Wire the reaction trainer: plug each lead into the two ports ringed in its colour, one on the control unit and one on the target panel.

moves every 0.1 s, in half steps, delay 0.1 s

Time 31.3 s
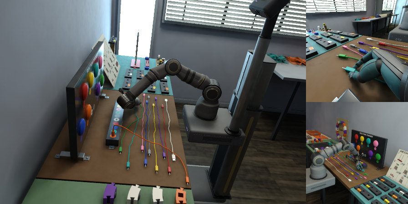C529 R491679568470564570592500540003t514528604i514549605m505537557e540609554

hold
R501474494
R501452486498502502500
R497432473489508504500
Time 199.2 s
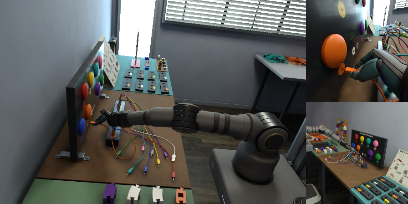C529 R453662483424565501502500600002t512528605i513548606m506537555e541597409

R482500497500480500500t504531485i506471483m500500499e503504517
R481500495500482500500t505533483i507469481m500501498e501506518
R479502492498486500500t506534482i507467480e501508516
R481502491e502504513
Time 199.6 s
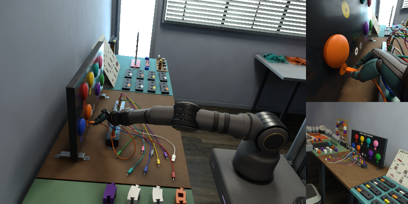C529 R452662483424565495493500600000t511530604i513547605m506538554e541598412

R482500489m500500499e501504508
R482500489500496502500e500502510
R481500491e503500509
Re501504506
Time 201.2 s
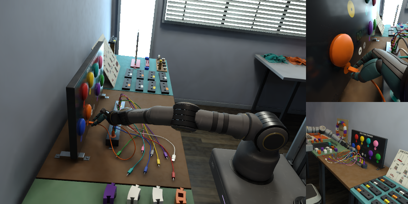C529 R450662482424564492490500599004t508528604i513552606m506538553e541598412

Rt503495501i500504499m500501503
Ri500504499m500499505
Rt503499501i500501500m500497505
R504500501t502500500m500499505
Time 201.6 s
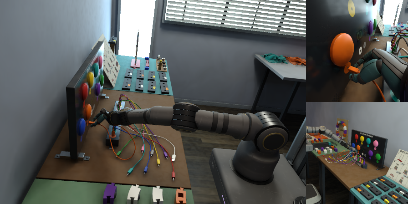C529 R450662482424565492489500599011t511523605i513556605m506537557e541598412

R512502502500506500500i500499500m500500504
R522502504500510500500
R530502505500514500500i500499500
R530500505500514500500m500500501
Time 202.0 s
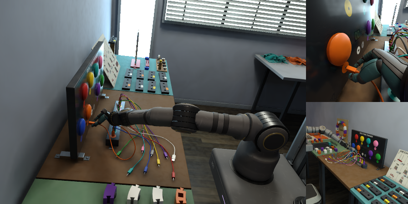C529 R453662482424565495493500600010t512524604i513556605m506537561e541598409

R522498504
R514498502
hold
R502500500500502500500
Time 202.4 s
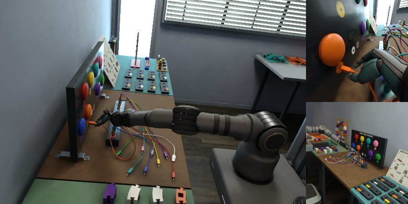C529 R455662483424565498497500600010t512524604i513555605m506536562e540598407

hold
hold
hold
R500500498500500502500
Rt500502500i500497500e498514487
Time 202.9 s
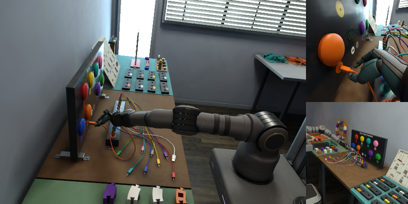C529 R455662483424565499498500600010t512524604i513555605m506536562e540598407

Rt500505500i500495500
Ri500495500
Rt500504500i500495500
Rt500504500i501495500
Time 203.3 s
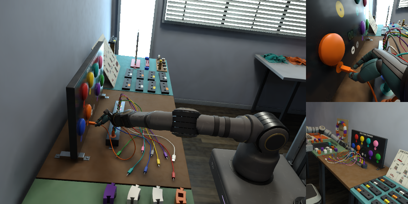C529 R455662483423564498498500600003t512528604i513551605m506537562e540599405

Rt500504500i501494500
Rt500504500i501494500
Rt500501500i500494499
Rt501505499i501494498
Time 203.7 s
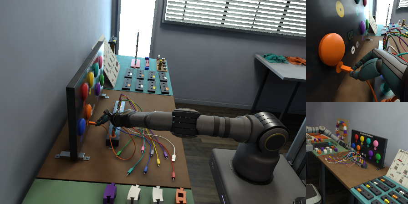C529 R455662483423564498498500600000t512530605i514546606m506537562e540599405

Rt501511497i502490496m500500498
R498500500t501514495i502487495m500500497
R492500499
R487500496m500500497
R481500495m500500497
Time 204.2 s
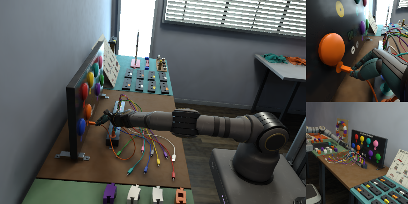C529 R455662483423564499498500600000t512531605i514545606m506537559e540599406

R475498492
R475496492
Rm500500497
R479496492
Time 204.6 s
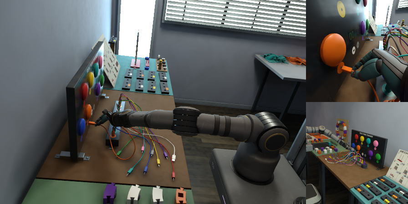C529 R454662483424565499499500600000t509532604i514545606m506537556e541598407

hold
hold
Rm500501499
hold
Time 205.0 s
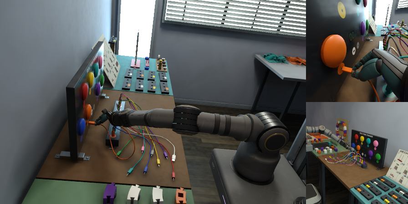C529 R454662483424565500499500600000t508532604i514545606m506537554e541598408

hold
R477500490
R473498489500496502500
hold
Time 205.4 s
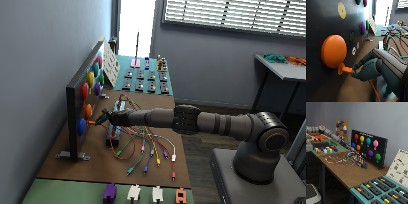C529 R453661483424564499499500600000t508532604i514545606m506538553e541598408

hold
hold
hold
R490504490t505510497i502489496
R499504492t505503499i501497498m500499504
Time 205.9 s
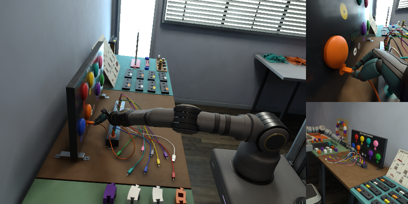C529 R453661483424564499499500600000t508532604i514545606m506538553e541598408

R506500491t505495500i500505499m500500506
R516494493t503492501i499508499m499499508
R531478497t502491501i499507499
R551458501500496500500t500494501i499505500m500499503e502478452
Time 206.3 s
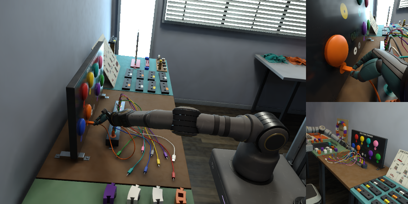C529 R454661482423564498497500600004t512528604i513552605m505537560e540598404

R564432503500484500500t500498500i499502500
R573416501500468500500m500500501
R580414494500456500500i500499500
R589422479500450500500
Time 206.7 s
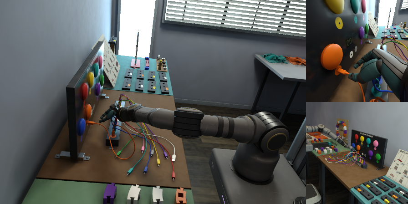C529 R464651482424564491488500599008t513525604i513555605m505536562e541592397

R594438462500448500500
R601452446500448500500
R602466439500448500500
R603478435500448500500e507476493
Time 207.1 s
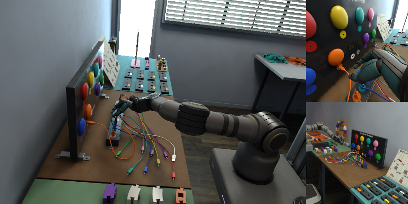C529 R478642475429564471462500593008t513525604i513554605m505536562e543586394

R601494434498448500500e502492500
R598508436498446500500
R596524440498446500500
R593540443498446500500
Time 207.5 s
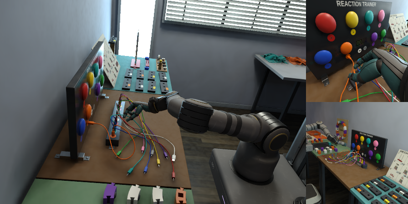C529 R494640465439564453439500579008t513525604i513554605m505536562e543585395

R593558445498448500500e491514549
R590568449498448500500e495500566
R584578450500448500500e500490583
R576584450500446500500e503492590
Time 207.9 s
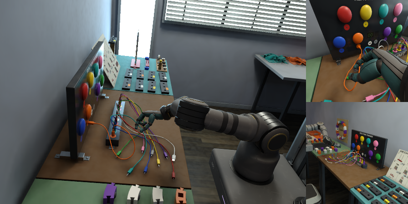C529 R509649456454564439420500560008t513525604i513554605m505536562e542586403

R557592453500446500500e505504590
R539598460500448500500e504520582
R522588469500456500500e504526568
R508574479500466500500e503534551
